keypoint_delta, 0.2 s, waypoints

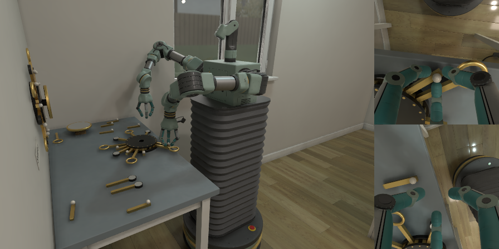R -266 481 1464, 0 100 0, 96 0 -28, 42, tips 0 -29 147, 25 15 146, -25 14 146. L -96 535 1148, -6 100 3, 92 7 -40, 22, tips 0 18 146, 16 -9 147, -17 -10 147. Base. Camera 1404, 0 35 94, 100 -1 0

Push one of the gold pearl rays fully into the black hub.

R499501500498500501507498499t500499500i499500500m500500500 L501499500478499509518502491t500494500i494504500m508505500 B500500500
